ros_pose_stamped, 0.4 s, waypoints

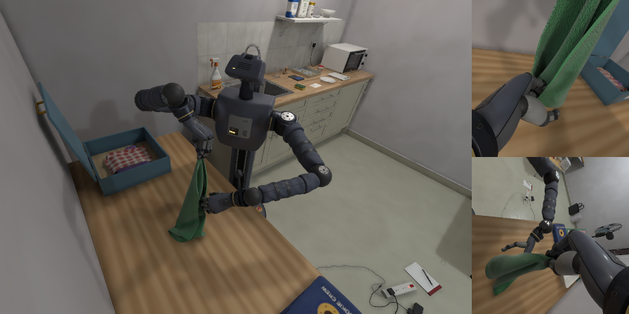R 525 -44 1192, 24 -1 -97, -16 98 -6, 0, tips 14 44 124, 22 52 126, 2 50 125, -13 47 121, -27 49 110. L 496 -28 941, -51 -64 -57, -79 62 0, 24, tips 15 -27 125, 21 -66 125, 4 -66 125, -13 -67 121, -28 -69 109. Base. Camera 1109 212 1690, -77 -17 -62, -28 96 9
right_pose: {position: {x: 0.5246, y: -0.0440, z: 1.1923}, orientation: {x: -0.086, y: 0.989, z: -0.018, w: 0.122}}
right_gripper: {position: 0.0000}
right_thumb: {thumb_x: 0.0137, thumb_y: 0.0436, thumb_z: 0.1240}
right_index: {index_x: 0.0219, index_y: 0.0522, index_z: 0.1262}
right_middle: {middle_x: 0.0024, middle_y: 0.0500, middle_z: 0.1249}
right_ring: {ring_x: -0.0129, ring_y: 0.0470, ring_z: 0.1211}
right_little: {little_x: -0.0271, little_y: 0.0494, little_z: 0.1096}
left_pose: {position: {x: 0.4956, y: -0.0277, z: 0.9409}, orientation: {x: 0.389, y: -0.798, z: 0.201, w: 0.415}}
left_gripper: {position: 0.0240}
left_thumb: {thumb_x: 0.0151, thumb_y: -0.0273, thumb_z: 0.1246}
left_index: {index_x: 0.0212, index_y: -0.0663, index_z: 0.1253}
left_middle: {middle_x: 0.0043, middle_y: -0.0662, middle_z: 0.1253}
left_ring: {ring_x: -0.0127, ring_y: -0.0673, ring_z: 0.1214}
left_little: {little_x: -0.0278, little_y: -0.0692, little_z: 0.1094}
base: {forward: 0.0000, left: 0.0000, turn_left: 0.000}

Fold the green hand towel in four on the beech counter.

right_pose: {position: {x: 0.5242, y: -0.0437, z: 1.1920}, orientation: {x: -0.086, y: 0.989, z: -0.018, w: 0.122}}
right_gripper: {position: 0.0005}
right_thumb: {thumb_x: 0.0211, thumb_y: 0.0848, thumb_z: 0.0977}
right_index: {index_x: 0.0182, index_y: 0.0253, index_z: 0.1120}
right_middle: {middle_x: 0.0048, middle_y: 0.0386, middle_z: 0.1179}
right_ring: {ring_x: -0.0129, ring_y: 0.0477, ring_z: 0.1211}
right_little: {little_x: -0.0271, little_y: 0.0501, little_z: 0.1096}
left_pose: {position: {x: 0.4953, y: -0.0273, z: 0.9415}, orientation: {x: 0.395, y: -0.795, z: 0.204, w: 0.413}}
left_gripper: {position: 0.0089}
left_thumb: {thumb_x: 0.0151, thumb_y: -0.0360, thumb_z: 0.1246}
left_index: {index_x: 0.0212, index_y: -0.0593, index_z: 0.1253}
left_middle: {middle_x: 0.0043, middle_y: -0.0580, middle_z: 0.1253}
left_ring: {ring_x: -0.0127, ring_y: -0.0594, ring_z: 0.1214}
left_little: {little_x: -0.0279, little_y: -0.0599, little_z: 0.1094}
base: {forward: 0.0000, left: 0.0000, turn_left: 0.001}
